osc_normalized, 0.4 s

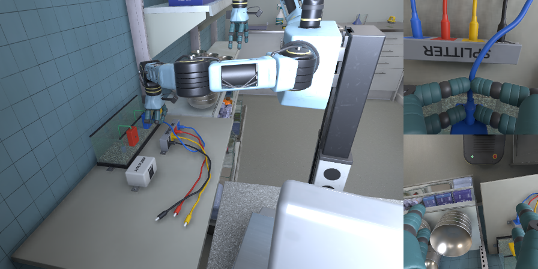R 313 -141 1246, 0 0 -100, 0 100 0, 112, tips 19 -66 131, 19 66 131, -19 66 131, -19 -66 131. L 555 189 991, 3 1 -100, -19 98 1, 0, tips 19 7 108, 19 -8 108, -19 -12 107, -19 10 107. Base. Camera 52 945 1465, 33 -79 -51, -93 -36 -5

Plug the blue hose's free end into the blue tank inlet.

[-0.003, 0.001, 0.001, 0.000, -0.003, 0.000, -1.00, 0.000, 0.000, 0.000, 0.000, 0.000, 0.000, 0.000, 0.000, 0.000, 0.000, 0.000, 0.000, -0.035, 0.000, 0.005, 0.000, 0.000, 0.000, 1.00, 0.000, 0.000, 0.000, 0.000, 0.000, 0.000, 0.000, 0.000, 0.000, 0.000, 0.000, 0.000, 0.000, 0.000, 0.000]
